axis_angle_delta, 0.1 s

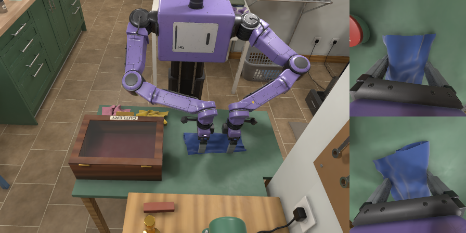R 458 43 13, 0 0 -100, -100 0 0, 93. L 456 174 14, 0 0 -100, 100 -1 0, 93. Base. Camera 1150 -117 931, -68 3 -73, 0 100 4

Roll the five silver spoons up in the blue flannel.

right position: 0.0 0.0 0.0; rotation: 0.01 1.00 -0.05 0.1
left position: 0.0 0.0 0.1; gripper: 9.3
base: 0.0 0.0 0.0
